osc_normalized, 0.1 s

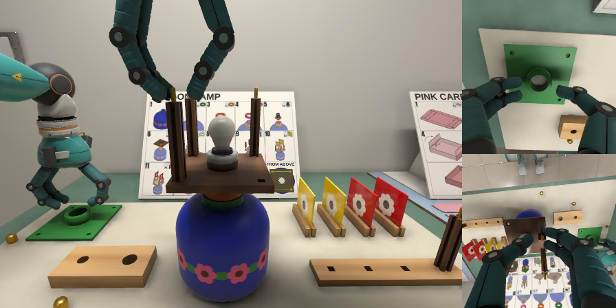R 434 53 284, 0 0 -100, 3 100 0, 16, tips 0 -17 145, 12 17 147, -12 15 146. L 599 313 49, 0 0 -100, 0 -100 0, 48, tips 0 34 130, 12 -32 131, -12 -32 131. Base. Head 0 17. Camera 199 0 283, 96 0 -30, 0 -100 0

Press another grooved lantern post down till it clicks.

[0.000, 0.000, 0.000, 0.000, 0.000, 0.000, 0.77, 0.000, 0.015, 0.002, 0.000, -0.013, 0.000, 0.000, -0.011, -0.001, 0.000, 0.000, 0.000, 0.000, 0.000, 0.000, 0.23, 0.000, 0.000, 0.000, 0.000, 0.000, 0.000, 0.000, 0.000, 0.000, 0.000, 0.000, 0.000, 0.000, 0.000]
